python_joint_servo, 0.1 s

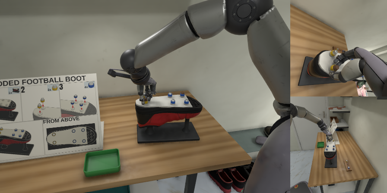R joints 147 -10 16 89 -41 -66 114, 527 -108 185, 1 0 -100, 26 -97 0, 22, tips 12 22 104, 20 56 105, 6 57 105, -8 34 55. Torso joints 710. Base. Camera 101 304 510, 64 -61 -47, -70 -72 0
arm.servo_j([2.568, -0.177, 0.275, 1.553, -0.723, -1.151, 1.996])
arm.gripper.move(0.022)
arm.move_thumb(0.012, 0.022, 0.104)
arm.move_index(0.020, 0.056, 0.105)
arm.move_middle(0.006, 0.057, 0.105)
arm.move_ring(-0.008, 0.034, 0.055)
torso.move(0.710)
base.move(0.000, 0.000, 0.000)

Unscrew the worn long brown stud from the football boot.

arm.servo_j([2.386, -0.223, 0.203, 1.241, -0.512, -1.512, 2.271])
arm.move_thumb(0.012, 0.023, 0.105)
arm.move_index(0.020, 0.057, 0.105)
torso.move(0.711)
